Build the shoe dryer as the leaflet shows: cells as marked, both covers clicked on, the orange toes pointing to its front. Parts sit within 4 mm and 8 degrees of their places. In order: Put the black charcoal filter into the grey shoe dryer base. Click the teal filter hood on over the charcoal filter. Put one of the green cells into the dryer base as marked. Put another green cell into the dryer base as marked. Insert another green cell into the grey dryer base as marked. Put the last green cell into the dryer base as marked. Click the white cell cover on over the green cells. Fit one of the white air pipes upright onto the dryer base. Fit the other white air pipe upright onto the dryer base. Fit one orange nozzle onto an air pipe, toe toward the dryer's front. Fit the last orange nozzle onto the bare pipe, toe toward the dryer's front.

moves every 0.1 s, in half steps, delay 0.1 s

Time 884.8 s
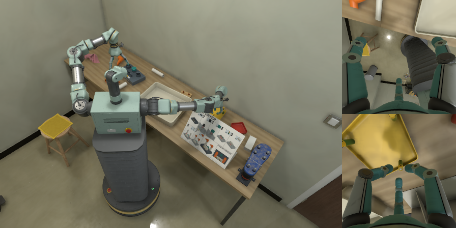C549 R611835555500600500486500401031t500476646i520512647m479512647e573755498 L410749597500600500600500505142t500582647i571459647m429459647e354706556

R491526489
R494534494
R496536498
R496532498
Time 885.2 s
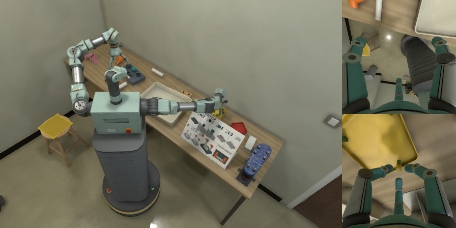C549 R610839554500600500486500401031t500476646i520512647m479512647e573756498 L410749597500600500600500505142t500582647i571459647m429459647e354706556

R496524498
R498512497
hold
hold
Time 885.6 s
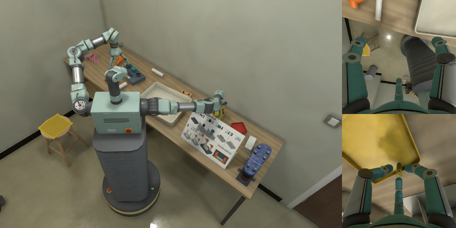C549 R610844555500600500486500401031t500476646i520512647m479512647e572759499 L410749597500600500600500505142t500582647i571459647m429459647e354706556

hold
Rt500504500i496498500m504498500
Rt500505500i495497500
Rt500505500i495497500m505498500
Rt500505500i495497500m505497500
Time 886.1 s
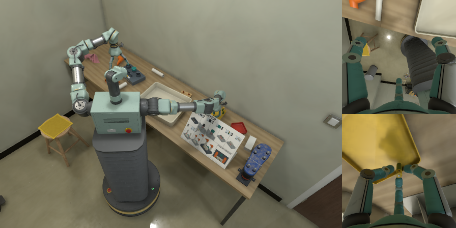C549 R610844555500600500486500401023t500481646i516509647m483510647e572759499 L410749597500600500600500505142t500582647i571459647m429459647e354706556

Rt500505500i495497500m505497500
Rt500505500i495497500m505497500
Rt500505500i494497499m505497500
Rt500501500i498499499m505497500
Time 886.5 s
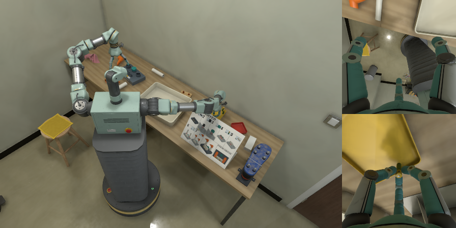C549 R610844555500600500486500401012t500486647i512507648m488507647e572759499 L410749597500600500600500505142t500582647i571459647m429459647e354706556

Rt500501499i497498498m502499499
Rt500509496i487492493m511494493
R498498497t500516492i480488487m518490487
Rt500516492i480488487m518489488
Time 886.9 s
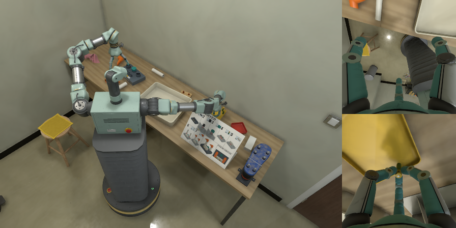C549 R610844555500600500486500401009t500487647i511506647m490506646e572759499 L410749597500600500600500505142t500582647i571459647m429459647e354706556

hold
Rm517490489
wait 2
R496486498 L502498496499500494500t500492500i493504500m507504500
R496472498 L510498494497502488500t500488500i489506500m511506500
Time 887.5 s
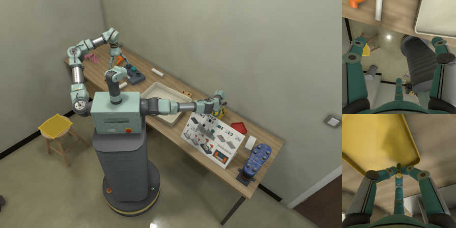C549 R610844555500600500486500401008t500487646i511506647m490506646e572759499 L410749597500600500600500505142t500582647i571459647m429459647e354706556

R498454497 L518498491496502481500t500489500i490506500m510506500
R493438497501500502500 L526498489495504475500t500492500i491505500m509505500
R477422504503504510500 L531500489492504472500t500494500i490506500m510506500
R452412513506510522500 L532500488493504469500t500495500i490506500m510506500
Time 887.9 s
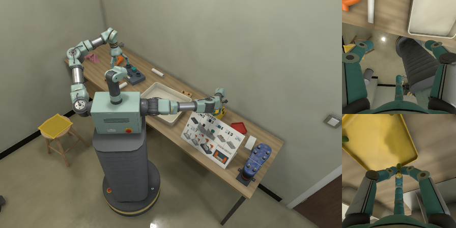C549 R609835555499600501485501401008t500487646i511506647m490506646e573754497 L415749596513599496599487503114t500567647i556468647m444468647e351711558

R423416523508516533500 L532500488493504469500t500494500i491505500m509505500
R401426529507518538500 L534500487492504467500t500493500i490506500m510506500
R386438531507518543500t500516491i480488486m518489488 L535500488492504467500t500492500i490506500m510506500
R381442532507518543500t500515491i481488487m517490489 L535502488492504467500t500492500i490506500m510506500
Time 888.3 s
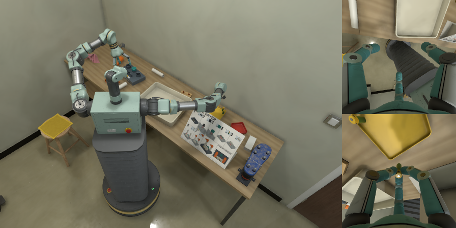C549 R593822560478597506475501403008t500487646i511506647m490506646e574749495 L421750594532594491595468502090t500558647i544475647m456475647e349718560

R381444532505518544500t500517490i479487485m519488487 L535502488494504466500t500492500i490506500m510506500
R380446530503518545500t500519489i476485483m521487485 L534502487495504468500t500491500i490506500m510506500
R380444530503518545500t500521488i474484480m524486482 L534500487495504468500t500492500i489506500m511506500
R382444529503516545500 L535500488495504468500t500489500i489506500m511506500
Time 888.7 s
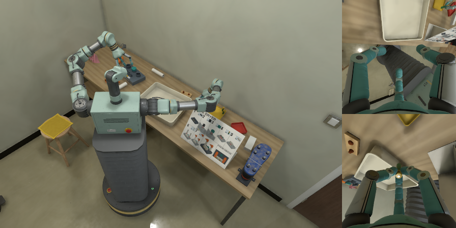C549 R572812566455588512465495406008t500488646i510506647m490506646e574747493 L428750592549586487587451501065t500548647i532482647m468482647e347728562

R381442527502516546500 L535500488494502466500t500488500i490506500m510506500
R380442525502516546500 L535502488494502466500t500488500i495503500m505503500
R382440524499514545500 L535502488494502466500t500487500i496502500m504502500
R382440522499514545500 L537502487494504466500t500496499i497502499m503502499
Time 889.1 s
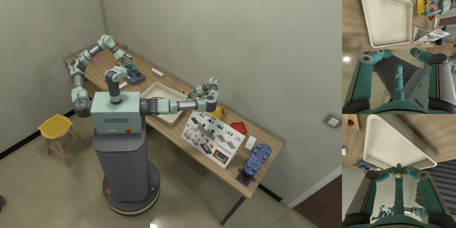C549 R551802572435573518459486410008t500488646i510506647m490506646e574746493 L435750591565575483576435502042t500533647i523487647m477487647e346738563

R382438522497512546500 L536500486494504466500t500492497i488507495m512507495
R383436519497512546500t500518489i477485483m521487485 L537502487495504468500t500496500i499500500m501500500
R383434519496510547500t500520487i475484480m523486482 L535502488495502468500t500493498i493504497m507504497
R385432518496510547500 L537502487495502468500t500485495i485509492m515509492
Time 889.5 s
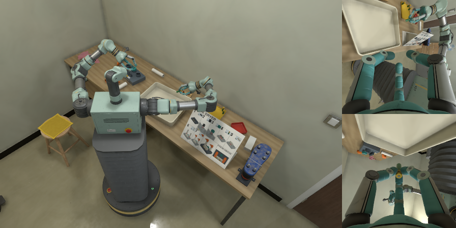C549 R530791576419554522458472413008t500488646i510506647m490506646e574746493 L443751589577560479562422503028t500526646i517490645m483490645e347749564

R385428515496510547500t500520488 L534502487496502465500t500499500i501500500m499500500
R386426512496508547500 L537502487496502465500t500504503i509495504m491495504e524580497
R389424509494506548500 L537502487496502465500
R390420508494506548500 L537502487495502468500
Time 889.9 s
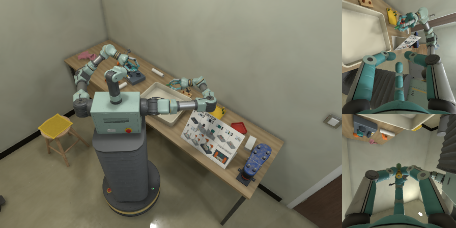C549 R510778579408530525464458416008t500488646i510506646m490506646e574749495 L450751587587543477545411505029t500524646i519489646m481489646e350762564

R393418504493504546500 L537502487497502467500
R393416501493504546500 L537502487497500467500
R399414495493502544500 L537502487497500467500
R407418493495500538500 L537502487496500470500
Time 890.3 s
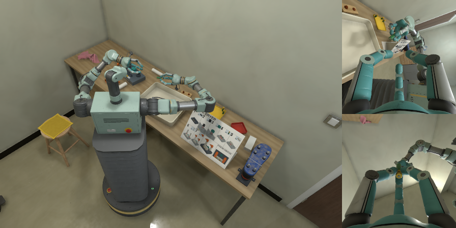C549 R494765580404508526474447419008t500488646i510506646m490506646e574752497 L456751585593527475529405507033t500525647i521488647m479488647e354771562

R424434490497500530500 L532502488497500476500
R443454490497500523500t500518490i478485483m520487486 L528500488499500482500
R466474490t500515492i481486487m517489489 L515498491498500489500
Ri482487488m516490490 L506498494
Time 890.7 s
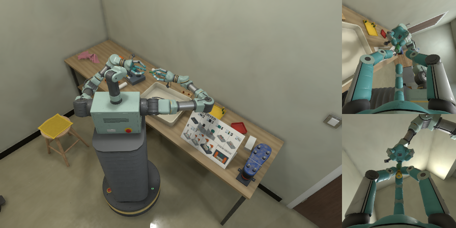C549 R481754579404491526484441421008t500487646i510506647m490506646e572758502 L462751584596513475515401508033t500525647i521488647m479488647e360782560

hold
hold
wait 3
L497496495
R500498496
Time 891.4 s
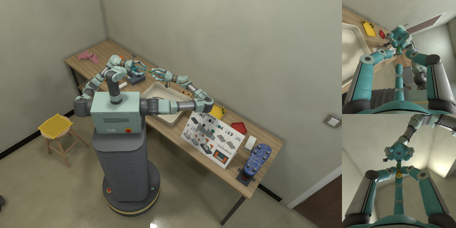C549 R481754579404490526484441421008t500487646i511506647m490506646e572758502 L462751584596512475514401509033t500525647i521488647m479488647e360782560

hold
L497496495
hold
hold
L502500499501504497500
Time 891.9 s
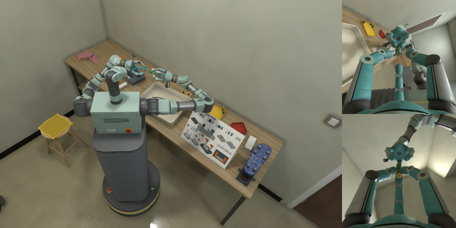C549 R481754579404490526484441421008t500487646i511506647m490506646e572758502 L462751583596512475515401509033t500525647i521488647m479488647e360782560

L510504501501506497500
L520506498
L528504492
L532502488
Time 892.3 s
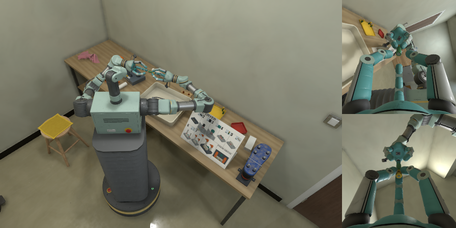C549 R481754579404490526484441421008t500487646i511506647m490506646e572758502 L465752583595511472514401508033t500525647i521488647m479488647e363782560

L529500487
L525500487
L520500490
L512500493
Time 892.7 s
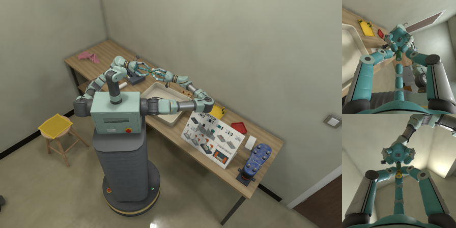C549 R481754579404490526484441421008t500487646i511506647m490506646e572758502 L470753582595511472514401508033t500525647i521488647m479488647e366783561

L504498495
hold
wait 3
Lt500494500i495502500m505502500
hold
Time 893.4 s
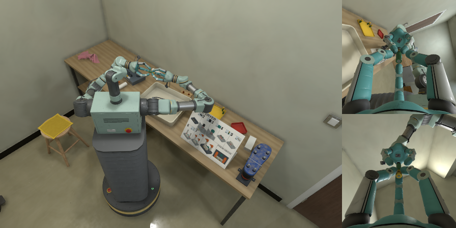C549 R481754579404490526484441421008t500487646i511506647m490506646e572758502 L471753581595511472514401508033t500525647i521488647m479488647e367783561

Lt500494500i495503500m505503500
Lt500494500i495503500m505503500
Lt500494500i495503500m505503500
Lt500494500i495503500m505503500
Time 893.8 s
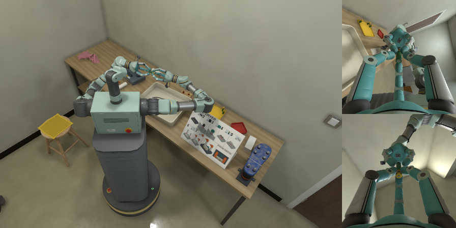C549 R481754579404490526484441421008t500487646i511506647m490506646e572758502 L471753581595511472514401508018t500517647i515491647m485491647e367783561

Lt500494500i495503500m505503500
Lt500494500i495503500m505503500
Lt500495497i493504496m507504496
Lt500487492i483510489m517510489
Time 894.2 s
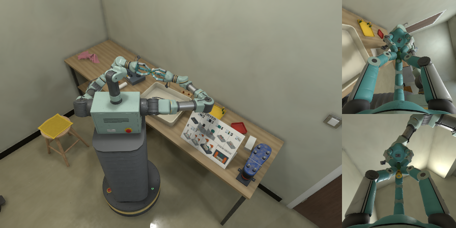C549 R481754579404490526484441421008t500487646i511506647m490506646e572758502 L471753581595511472514401508010t500512647i511493647m489493648e367783561

Lt500480487i475515480m525515480
Lt500479487i474515480m526515480
hold
Lt500480488i475514481
hold
Rt501515492i481487487m515489490
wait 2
Rt501508496i490493494m508494495
Rt500501500i499500500m501500500
Rt500499500i501501500m499501500
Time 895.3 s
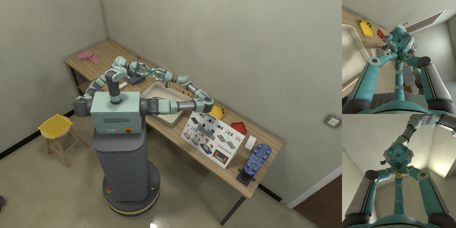C549 R481754579404490526484441421010t500486646i511506647m489506646e572758502 L471753581595511472514401508007t500511646i511494646m489494646e367783561

Rt500498500i502501500m498501500
Rt500497499i503501499m497502499
Rt500493499i507504499m494503499
Rt500494500i505503500m494503500
Rt500497501
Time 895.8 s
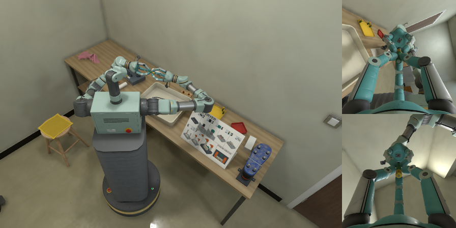C549 R481754579404490526484441421021t500481646i516509646m485509646e572758502 L471753581595511472514401508007t500511646i511494646m489494646e367783561

Ri501501500
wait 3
R502498496
R512498493 Lt500481488m526513481
R524500490
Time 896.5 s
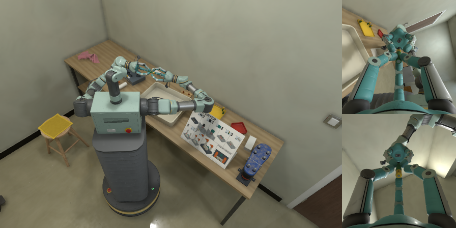C549 R481754578404490526484441421025t500479647i518510647m482510646e572757501 L471753581595511472514401508007t500511646i511494646m489494646e367783561

R534500487
R534500487
R529500487
R520500490
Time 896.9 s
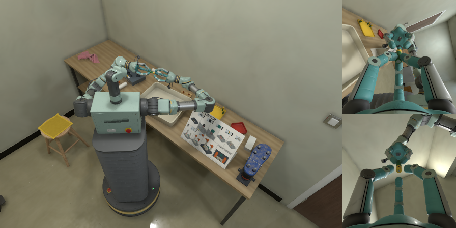C549 R486754577404490526484441421025t500479647i518510647m482510646e573754498 L471753581595511472514401508007t500511646i511494646m489494646e367783561

R510500494
hold
hold
hold
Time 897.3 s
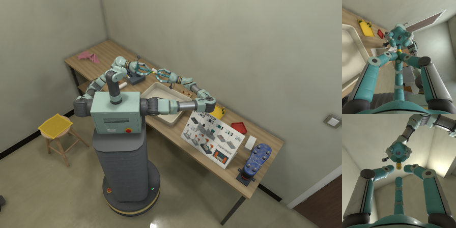C549 R489755576404490526484441421025t500479647i518510647m482510646e574751496 L471753581595511472514401508007t500511646i511494646m489494646e367783561

B502502497
B507507486
B514515471
Li474513480m526514480 B522522457
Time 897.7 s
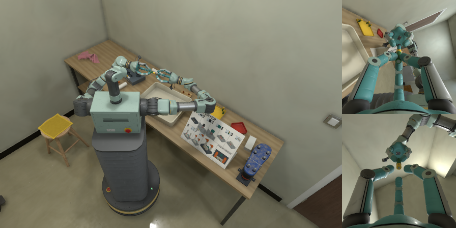C549 R491755576405490530481441421025t500479647i518510647m482510646e572752493 L473753581594511468514401507007t500511646i511494646m489494646e368783566

L491498504499500498500 B529528445
B534532436
B538535429
B539537426
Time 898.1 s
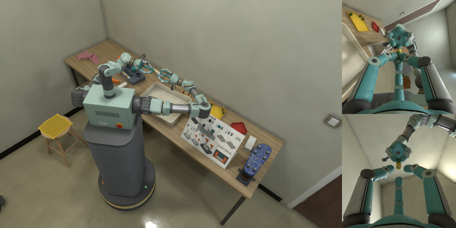C549 R495755578412490547467441426025t500479647i518510647m482510646e560752481 L478753587587510452515401505007t500510646i511494646m489494646e373783589

B538536427
B536534431
B533530438
B527526448
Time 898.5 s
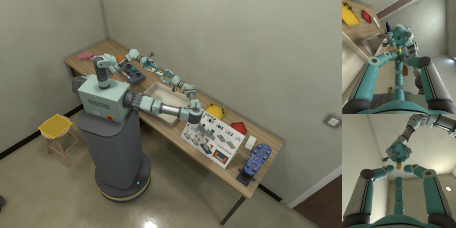C549 R500755577422490562454441434025t500479647i518510647m482510646e548751471 L486753589577510437516401503007t500510646i511494646m489494646e381783608

B520519462
B512512476
hold
hold
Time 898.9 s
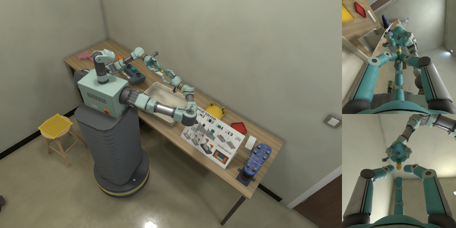C549 R504755577429490570447441439025t500479647i518510647m482510646e538751465 L490753590570510429516401501007t500510646i511494646m489494646e390783622

hold
hold
hold
hold
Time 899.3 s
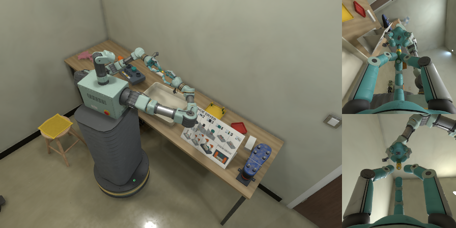C549 R504755576429490570448441438025t500479647i518510647m482510646e539752465 L491753589570511429516401501007t500510646i511494646m489494646e389783622

hold
hold
hold
L498496496 E503501
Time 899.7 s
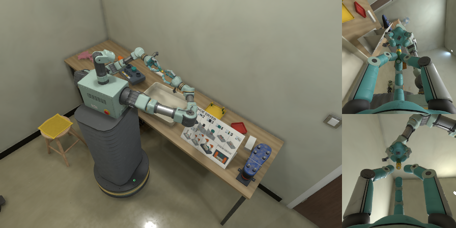C549 R504755577429490570448441438025t500479647i518510647m482510646e539752466 L490753590570510429516401501007t500510646i511494646m489494646e389783622

E519504
E548509
E583515
E613520
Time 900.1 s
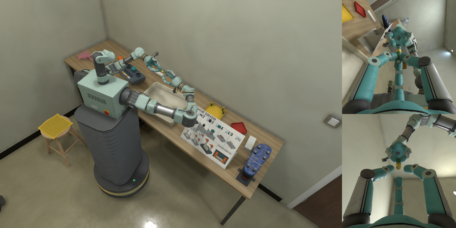C549 R504755576429490570448441438025t500479647i518510647m482510646e539752466 L490753590570511429516401501007t500510646i511494646m489494646e389783622

E631523
E634523
E621521
E594516
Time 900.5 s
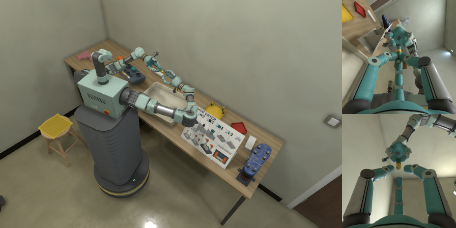C549 R504755576429490570448441438025t500479647i518510647m482510646e539751466 L490753590570511429516401501007t500510646i511494646m489494646e389783622

E558510
L496498499
Lt500482490i474513481m527513480
hold
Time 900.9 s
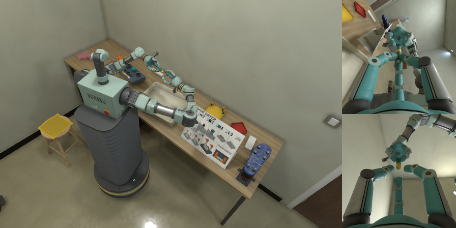C549 R504755576429490570448441438025t500479647i518510647m482510646e539751466 L490753590570511429516401501007t500510646i511494646m490493646e389783622

hold
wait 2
R501502496493500493500 L480510519507500507500
R507510495488500487500 L463526539514500514500
R513518494479498479500 L442544564521500523500
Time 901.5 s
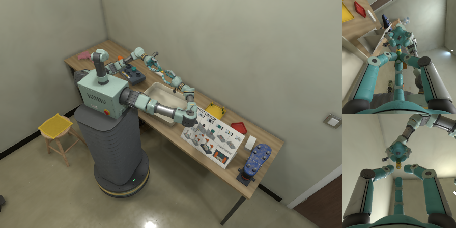C549 R504755576429493570447441439025t500479647i518510647m482510646e539751465 L489754591570513429518402499007t500511646i511494646m490493646e387781624

R514524496474498475500 L430554576526500529500
R516524498472498472500 L423560585529500532500
R518528500472500472500 L423560587531500532500
R518528502472500472500 L425562587531500534500
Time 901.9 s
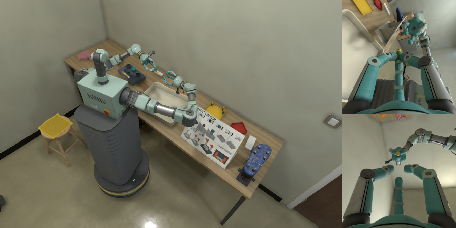C549 R507760576428514568439441447026t500479647i518510647m482510646e539750466 L478765605566535433534407484007t500511646i511494646m490493646e375772631

R519528505472500472500 L425562587531498534500
R517528508472498470500 L425562587531498534500
R514528510470498470500 L425562587531498532500
R514528512472500472500 L425564587531500532500
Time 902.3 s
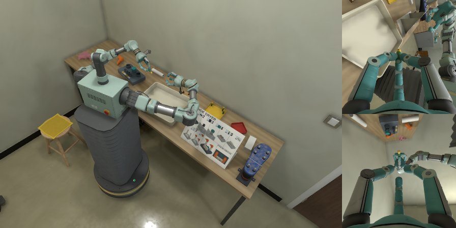C549 R511766577432537564429444457026t500479647i518510647m482510646e540753471 L465777621557559443552420469007t500511646i511494646m490493646e366763634

R512526514474500473500 L425564587531500532500
R508522511479500477500 L425564585531500534500
R503514508483500482500 L427564585533498534500
R500508502 L427564585533498532500
